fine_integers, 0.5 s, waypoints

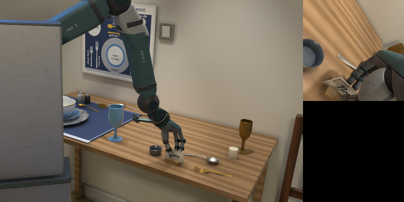R 172 -526 46, -23 -13 -96, 49 -87 0, 20, tips 15 30 124, 21 64 125, 4 64 125. Base. Camera -879 -101 583, 91 -28 -29, -28 -96 6
17189,-52563,4627,29501,7709,-4002,1970,1545,2953,12395,2089,6434,12482,384,6411,12516,0,0,0

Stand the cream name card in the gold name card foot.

17227,-52565,4654,29424,7824,-4089,1055,1545,3353,12395,2089,6134,12482,384,5801,12523,-2,0,-4
